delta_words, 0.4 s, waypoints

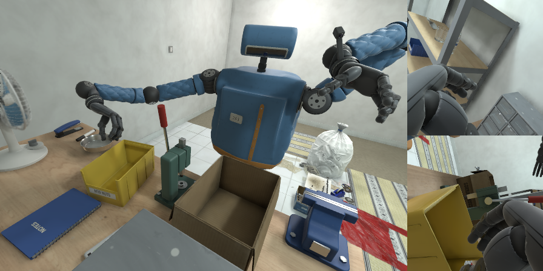R -341 371 654, 8 80 -59, 98 -16 -9, 31, tips 16 23 123, 26 71 125, 6 70 125, -15 69 121. L 334 95 407, -66 45 -60, -67 0 74, 96, tips 17 13 122, 29 -106 124, 6 -107 125, -18 -107 121. Camera 1426, 3 46 89, 100 -7 0

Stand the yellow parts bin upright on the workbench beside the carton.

R left 3 down 12 near 2 ccw 3 tipleft 1 close 2t500501500i500499500m500500500r500500500 L right 0 tipaway 0
